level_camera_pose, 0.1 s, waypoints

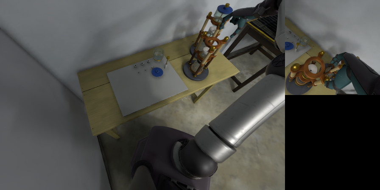R 465 420 604, -3 100 6, -50 -6 86, 60, tips 14 10 125, 23 85 126, 6 85 126, -10 41 65, -21 39 59. Camera 749, 0 89 45, 100 0 0
R616605401497600506450494586060t500500500i500500500m500500500r500500500l500500500

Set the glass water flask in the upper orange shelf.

R607604403498600504452495587093t501481499i500518499m500519499
